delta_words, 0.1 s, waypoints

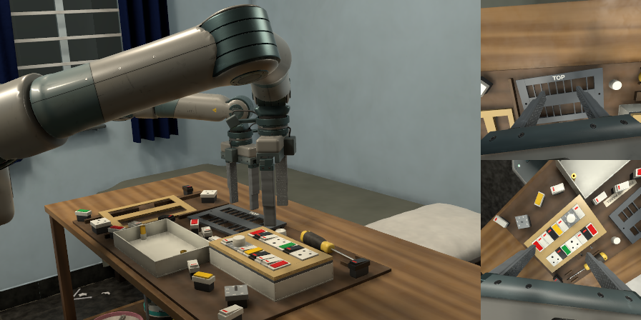R 54 388 1165, 0 100 -1, 25 1 97, 128. L -19 478 1521, -1 100 0, 63 0 -78, 78. Base. Camera 544, -1 23 97, 100 6 0

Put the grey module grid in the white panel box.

R right 26 down 49 away 90 cw 13 close 55 L right 0 tipaway 0 B500500500
